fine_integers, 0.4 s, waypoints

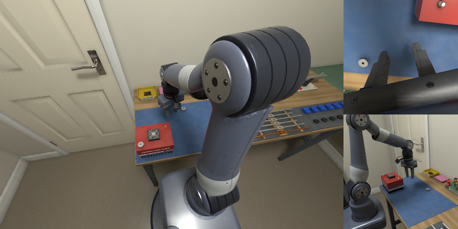R 419 74 104, 0 0 -100, -40 92 0, 38. Base. Camera 14 141 624, 60 -10 -80, -17 -99 0
41859,7372,10376,6395,-30720,33,3836,0,0,0

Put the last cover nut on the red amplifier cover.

48239,873,6481,12952,-28587,135,3836,5,-1,-1
